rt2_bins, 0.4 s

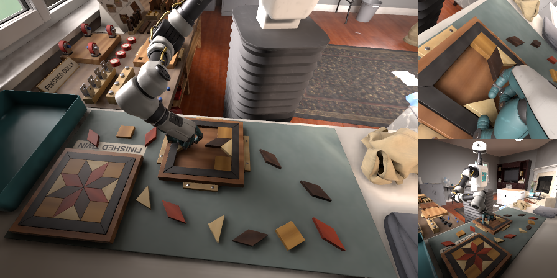R 411 -380 32, 1 0 -100, 11 99 0, 18, tips 17 24 107, 17 69 108, 6 45 62, -10 43 56, -22 41 51. Base. Camera 811 -340 538, -63 6 -77, 8 100 1

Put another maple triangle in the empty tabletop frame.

0 128 126 127 128 128 128 248 128 128 128 128 128 128 128 128 128 128 128 128 128 128 128 128 128 128
